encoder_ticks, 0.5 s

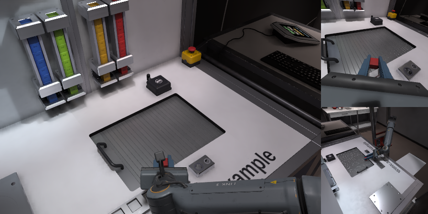R joints 52 28 88 -66 64 107, 361 -684 13, -51 -69 -51, -80 60 -1, 29. Torso joints 392. Camera 702 -242 728, -45 -60 -66, -80 60 0
2638,2369,3049,1292,2779,3265,29,392

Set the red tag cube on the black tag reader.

2652,2348,3027,1304,2771,3207,1,392
